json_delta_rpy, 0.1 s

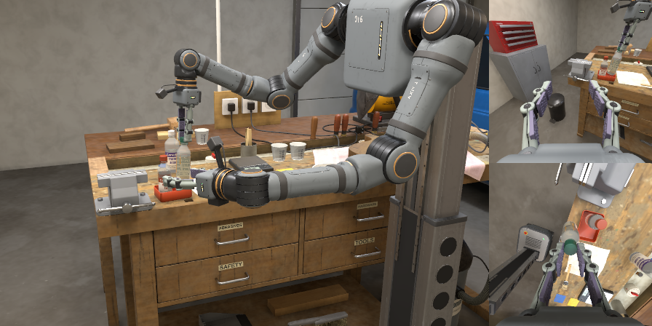R 515 -380 222, 8 6 -99, 32 -95 -3, 23. L 609 2 217, 42 -90 -14, -91 -42 0, 68. Camera 823 1019 571, -32 -90 -30, -94 34 0

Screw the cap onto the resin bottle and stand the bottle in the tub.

{"right": {"position": {"x": 1.0, "y": -13.7, "z": -3.5}, "rotation": {"roll": -0.8, "pitch": 0.8, "yaw": -1.5}, "grip": 0.13}}
